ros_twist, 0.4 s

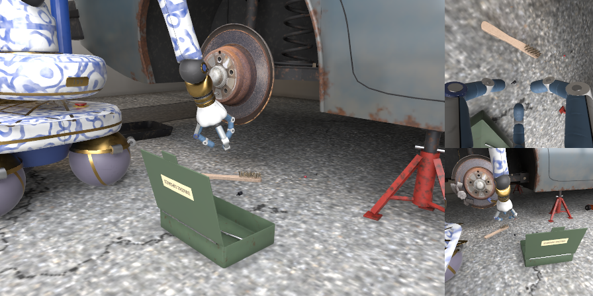R 425 381 158, 5 46 -89, 88 40 26, 45, tips 0 -33 135, 25 14 133, -25 14 133. Camera 1092 -421 423, -62 74 -26, 76 65 2

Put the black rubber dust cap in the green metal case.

twist: {linear: {x: 0.078, y: 0.020, z: -0.181}, angular: {x: -0.50, y: -0.10, z: -0.37}}
gripper: {position: 0.040}
thumb: {thumb_x: 0.000, thumb_y: -0.007, thumb_z: 0.004}
index: {index_x: -0.005, index_y: -0.003, index_z: 0.000}
middle: {middle_x: 0.005, middle_y: -0.003, middle_z: 0.000}
